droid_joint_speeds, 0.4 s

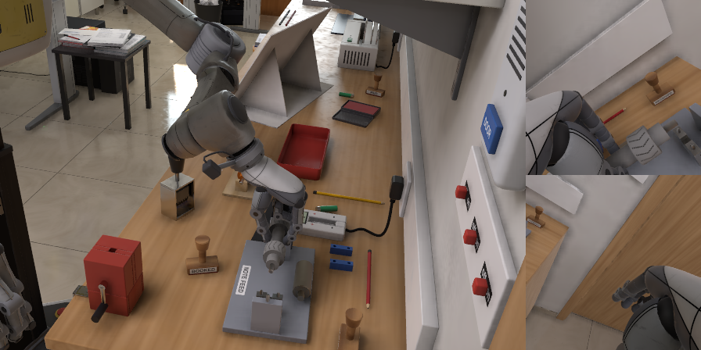R joints 7 47 4 131 40 -93 28, 524 -425 230, 0 0 -100, 100 0 0, 104, tips 9 -10 133, 25 112 135, 7 113 135, -11 113 131. L joints 57 19 -69 84 22 -87 92, 708 5 114, 1 0 -100, -95 -31 -1, 7, tips 16 -34 134, 17 -66 136, 7 -48 69, -11 -45 61. Torso joints 890. Base. Camera 988 -706 690, -35 79 -51, 90 44 6

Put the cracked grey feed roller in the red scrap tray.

[0.00, 0.00, 0.01, 0.00, 0.01, 0.00, 0.00, 0.00, 0.000, 0.000, 0.000, 0.000, 0.000, 0.000, 0.000, 0.000, 0.000, 0.000, 0.000, 0.000, -0.20, 0.51, 0.09, 0.59, 0.03, -0.04, -0.05, 1.00, 0.000, 0.000, 0.000, 0.000, 0.000, 0.000, 0.000, 0.000, 0.000, 0.000, -0.004, 0.000, -0.004, 0.000, 0.000, 0.000]
